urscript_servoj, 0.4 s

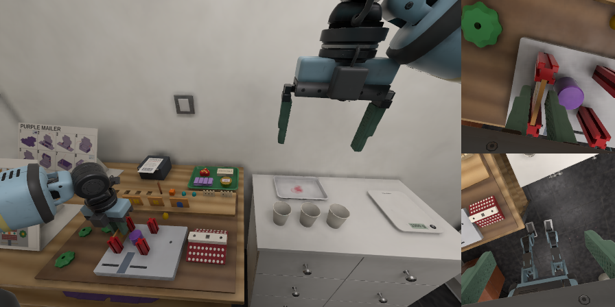R joints 127 18 -72 85 -69 115 -105, 426 -73 441, 0 0 -100, 0 -100 0, 110. L joints 87 79 -85 113 82 -80 43, 384 427 84, 0 0 -100, 15 -99 0, 19. Torso joints 485. Base. Camera 143 19 578, 82 18 -54, 21 -98 0
servoj([2.2224, 0.3185, -1.2546, 1.4847, -1.2063, 2.0137, -1.8305]) # right
rq_move(0) # right
servoj([1.5223, 1.3823, -1.4819, 1.9766, 1.4256, -1.3939, 0.7562]) # left
rq_move(211) # left
set_torso([0.485])
set_base([0.000, 0.000, 0.0000])

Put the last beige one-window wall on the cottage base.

servoj([2.2217, 0.3180, -1.2552, 1.4833, -1.2071, 2.0134, -1.8319]) # right
servoj([1.5616, 1.3645, -1.4346, 1.9624, 1.4642, -1.4705, 0.8811]) # left
